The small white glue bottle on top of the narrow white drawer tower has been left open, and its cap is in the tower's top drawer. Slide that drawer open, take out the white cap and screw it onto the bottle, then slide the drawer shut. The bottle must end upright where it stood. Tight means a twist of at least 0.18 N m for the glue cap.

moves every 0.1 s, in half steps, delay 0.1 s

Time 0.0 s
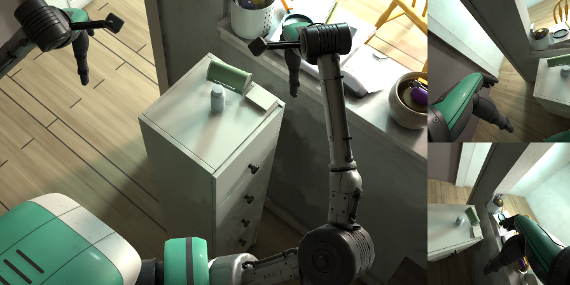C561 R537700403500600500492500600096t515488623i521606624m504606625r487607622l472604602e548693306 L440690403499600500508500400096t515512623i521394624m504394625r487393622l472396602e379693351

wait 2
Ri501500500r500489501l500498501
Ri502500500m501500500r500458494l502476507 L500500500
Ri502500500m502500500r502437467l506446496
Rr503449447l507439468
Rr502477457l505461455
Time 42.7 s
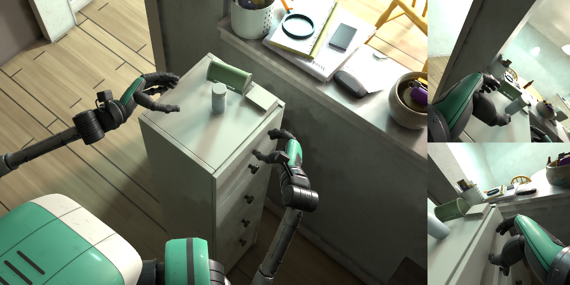C561 R533784407437553556566500575052t515513624i523580625m506580626r490540566l479539559e515812303 L477752423596528506506500400069t515495624i521412626m503411625r487411621l472409609e357761363

hold
hold
hold
Ri501502500
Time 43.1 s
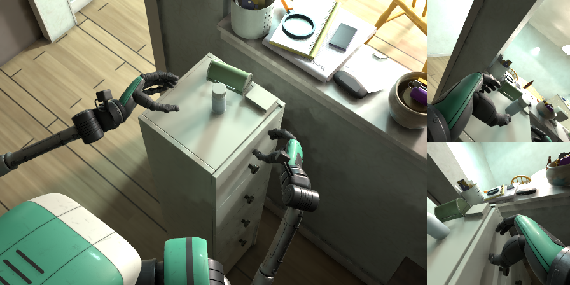C561 R534784407436553556566500575052t515513624i524580625m506580626r490540566l479539559e515811303 L477752423596528506506500400069t515495624i521412626m503411625r487411621l472409609e356761363

R504500493
R520500479
R542500464
R562500447i500499500
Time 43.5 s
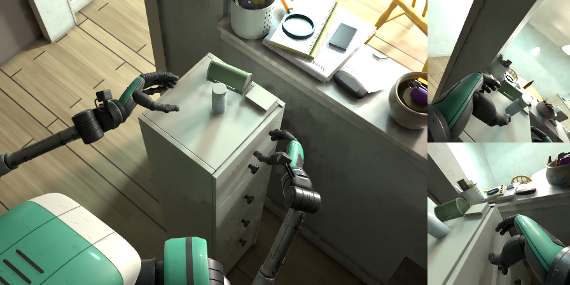C561 R535784405436553556566500575053t515513624i524581625m506580626r490540566l479539559e515811302 L477752424596528506506500400069t515495624i521412626m503411625r487411621l472409609e357761362

R565500446i499499500
R553500455
R532498473
hold
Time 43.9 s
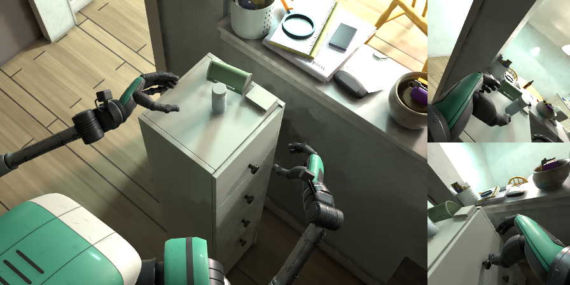C561 R547784395436553556566500575053t515513624i524581625m506580626r490540566l479539559e518810298 L477752423596528506506500400069t515495624i521412626m503411625r487411621l472409609e357761363

R501500498
hold
hold
hold
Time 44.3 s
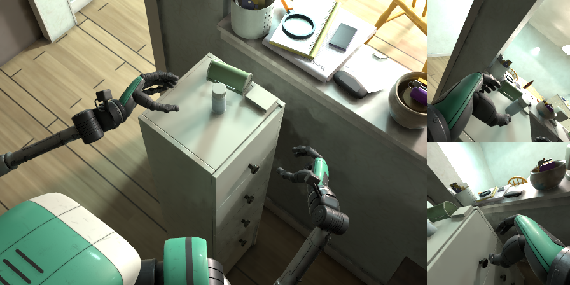C561 R548784394436553555566500576053t515513624i524580625m506580626r490540566l479539559e518810297 L477752424596528506506500400069t515495624i521412626m503411625r487411621l472409609e357761363

hold
hold
hold
hold
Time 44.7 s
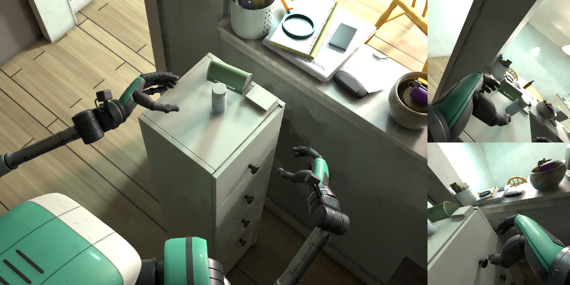C561 R548784394436553555566500576053t515513624i524580625m506580626r490540566l479539559e518810297 L477752424596528506506500400069t515495624i521412626m503411625r487411621l472409609e357761363

hold
hold
hold
hold
